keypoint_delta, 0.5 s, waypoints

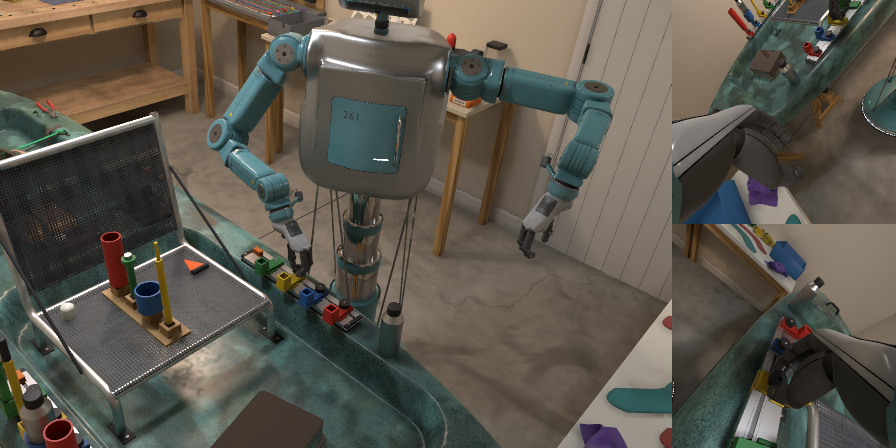R -34 1024 1318, 0 100 -1, 60 0 -80, 20, tips 15 27 124, 24 63 125, 6 63 125. L 520 818 1187, 25 95 19, 76 -31 58, 40, tips 15 -19 124, 24 -74 125, 6 -74 126. Base. Camera 1066, 4 55 83, 100 -6 0

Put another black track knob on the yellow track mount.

R500509500508499488491499511t501510498i499495499m500495498 L500500500496501497503499502t500499500i500500500m500501500 B500500500
